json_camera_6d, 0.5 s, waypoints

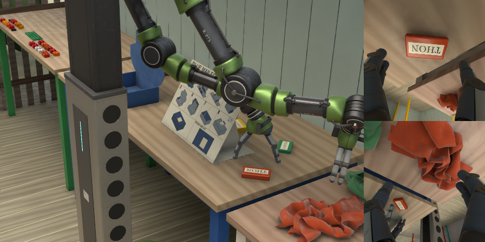R 475 143 1664, -14 88 45, -30 40 -87, 117, tips 0 -68 146, 12 66 147, -12 67 146. L 263 125 1923, -4 96 29, 97 10 -20, 126, tips 0 75 146, 12 -74 146, -12 -74 146. Base. Camera 995, 0 -91 -42
{"right": {"position": [0.475, 0.143, 1.664], "rotation": [0.946, 0.252, -0.206, -0.296, 0.402, -0.866], "gripper": 0.117, "thumb": [0.000, -0.068, 0.146], "index": [0.012, 0.066, 0.147], "middle": [-0.012, 0.067, 0.146]}, "left": {"position": [0.263, 0.125, 1.923], "rotation": [0.224, -0.272, 0.936, 0.974, 0.104, -0.203], "gripper": 0.126, "thumb": [0.000, 0.075, 0.146], "index": [0.012, -0.074, 0.146], "middle": [-0.012, -0.074, 0.146]}, "base": [0.000, 0.000, 0.000]}

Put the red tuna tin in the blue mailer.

{"right": {"position": [0.475, 0.143, 1.664], "rotation": [0.946, 0.252, -0.206, -0.296, 0.403, -0.866], "gripper": 0.117, "thumb": [0.000, -0.068, 0.146], "index": [0.012, 0.066, 0.146], "middle": [-0.012, 0.066, 0.146]}, "left": {"position": [0.264, 0.144, 1.931], "rotation": [0.224, -0.274, 0.935, 0.974, 0.099, -0.204], "gripper": 0.125, "thumb": [0.000, 0.070, 0.146], "index": [0.012, -0.068, 0.146], "middle": [-0.012, -0.068, 0.146]}, "base": [0.000, 0.000, 0.000]}
